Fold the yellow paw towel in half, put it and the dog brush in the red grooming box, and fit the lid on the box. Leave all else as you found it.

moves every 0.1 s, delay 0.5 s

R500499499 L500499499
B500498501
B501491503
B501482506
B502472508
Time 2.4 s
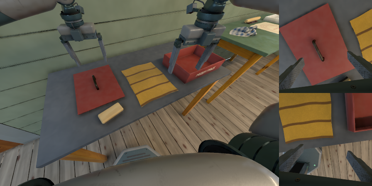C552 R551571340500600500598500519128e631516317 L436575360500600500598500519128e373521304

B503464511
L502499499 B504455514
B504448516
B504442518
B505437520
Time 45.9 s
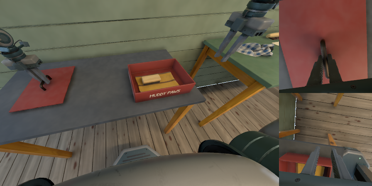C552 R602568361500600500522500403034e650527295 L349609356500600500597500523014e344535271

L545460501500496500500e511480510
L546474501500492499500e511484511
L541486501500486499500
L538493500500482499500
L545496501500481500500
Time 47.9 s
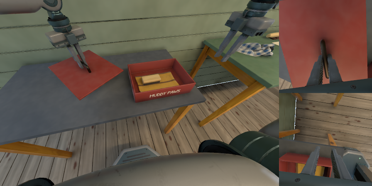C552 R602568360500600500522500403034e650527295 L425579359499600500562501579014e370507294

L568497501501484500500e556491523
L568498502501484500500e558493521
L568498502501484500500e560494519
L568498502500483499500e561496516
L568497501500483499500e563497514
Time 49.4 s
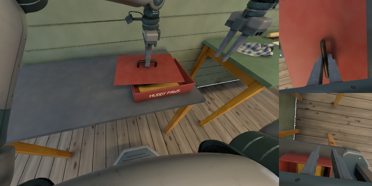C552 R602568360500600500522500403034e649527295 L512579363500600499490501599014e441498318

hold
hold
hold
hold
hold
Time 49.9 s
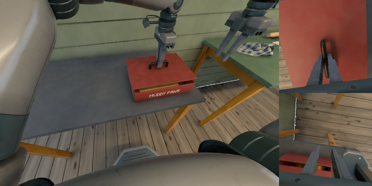C552 R601568360500600500522500403034e649526295 L526583364500600500478500598014e455501318

L500499499
L500501499
L500503498
L499504498
L499505498
L499505499
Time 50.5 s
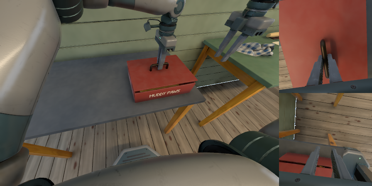C552 R601568360500600500522500403034e649526295 L527585364500600500477500597014e456502319

L499505499
L500505499
L500505498
L499504498
L499504498
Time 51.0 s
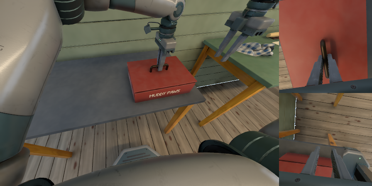C552 R601568360500600500522500403034e649526295 L527587364500600500477500597014e456504319

hold
hold
L499501498
L499499498500500500536
hold
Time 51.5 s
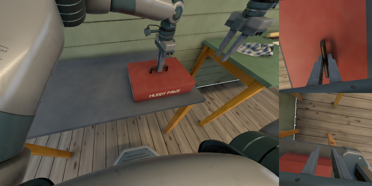C552 R601568360500600500522500403034e649527295 L527589364500600500477500597014e456505320

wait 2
L499496499
L499485499
L498472499
L491458496e495480490
L482451491500500500510e486473487
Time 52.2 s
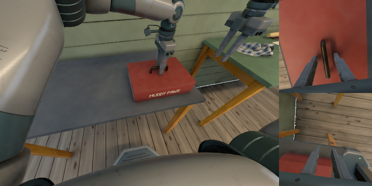C552 R601568360500600500522500403034e649527295 L527589364500600500477500597050e456505320

L469453486
L458461482500500500513
L450468481
L448473480500500500504
L455477482e458481486
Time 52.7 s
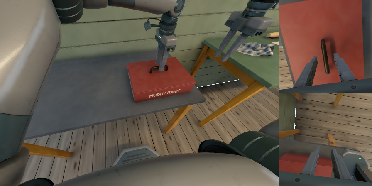C552 R601568360500600500522500403034e649526295 L527582364500600500477500597050e455502319

L465482485e469486488
L479489490e483493493
L489495495e493499498
Le500501501
hold
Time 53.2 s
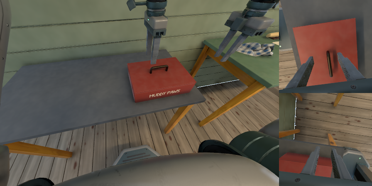C552 R601568360500600500522500403034e649527295 L510566358500600501477499597070e438489312

hold
L499499498
hold
hold
hold
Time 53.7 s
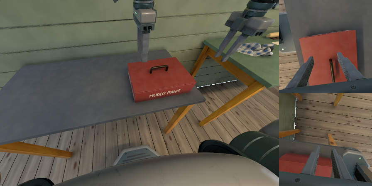C552 R602568361500600500522500403034e649527295 L501562354500600501478500597070e429485309

hold
hold
hold
hold
hold
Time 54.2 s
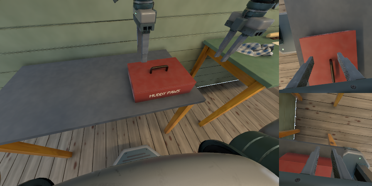C552 R602568361500600500522500403034e649527295 L501562354500600500477500597070e429485309

hold
hold
hold
hold
hold
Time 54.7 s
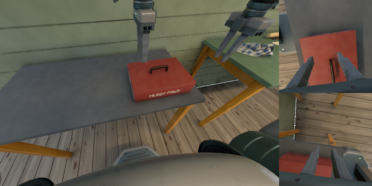C552 R602568361500600500522500403034e649527295 L501562354500600500477500597070e429485309

done
